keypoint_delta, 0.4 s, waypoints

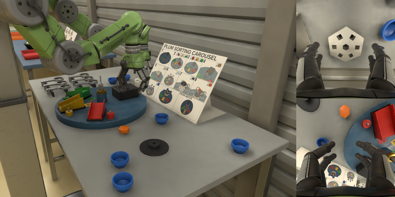R -60 341 919, 0 100 0, -94 0 35, 51, tips 19 -33 147, 18 34 147, -18 34 146, -18 -34 147. L -30 423 1389, 0 100 0, -52 0 85, 126, tips 18 74 147, 18 -74 146, -18 -74 147, -18 74 147. Base. Camera 489, 0 39 92, 100 0 0

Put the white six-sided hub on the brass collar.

R500500501495501501504501498i500500500m500500500r500500500 L502538502502500496498500504t500500500i500500500m500500500r500500500 B500500500
